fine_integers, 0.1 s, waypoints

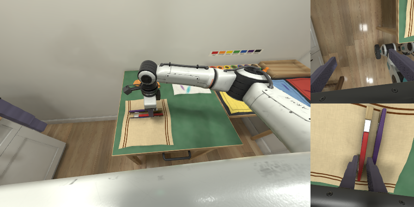R 428 -11 844, 0 0 -100, 100 -2 0, 21. L 288 367 1054, 0 0 -100, 0 -100 0, 128. Base. Head -6 54. Camera 142 -7 1323, 58 -6 -81, -10 -100 0
42771,-1124,84448,22436,21964,43,2103,28838,36743,105390,31394,10,61,12800,0,0,0,-981,9486

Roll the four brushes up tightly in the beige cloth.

42763,-1173,84425,22445,22097,12,2103,28931,36791,105390,31395,10,59,12800,-1,2,-4,-1007,9489
